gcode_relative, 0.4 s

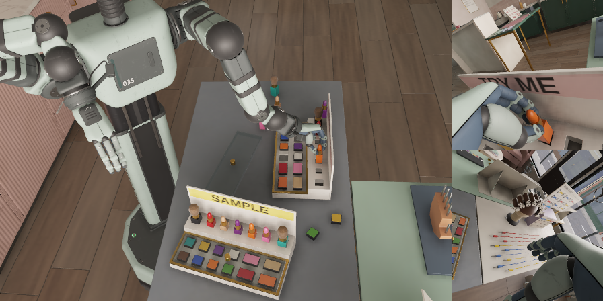R 462 -188 449, 0 0 -100, 100 0 0, 81, tips 13 -10 103, 18 89 104, 3 90 105, -11 90 102. L 474 378 98, 39 12 -91, 19 -98 -4, 10, tips 12 -28 104, 19 -51 105, 5 -50 105, -8 -36 47. Base. Camera 1184 -269 1120, -62 30 -72, 52 85 -10

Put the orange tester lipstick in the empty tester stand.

T2 G91 G1 X-0.5 Y0.3 Z-9.1 A0.0 B0.0 C0.0 S0.0
